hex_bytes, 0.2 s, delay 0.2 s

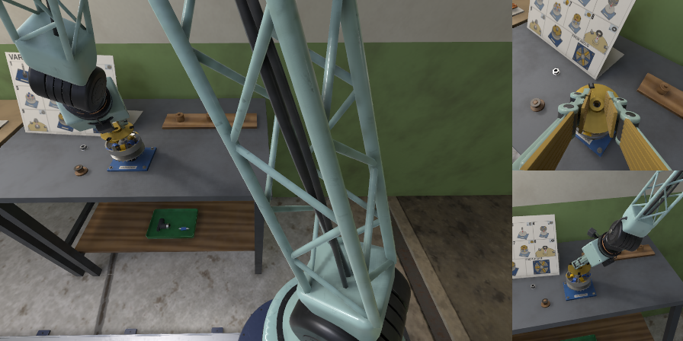R -446 438 599, -35 71 61, 86 0 51, 27. Base. Camera 607, 0 74 68, 100 0 0

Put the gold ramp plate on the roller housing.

7FB7FE848800800800EA5800800800
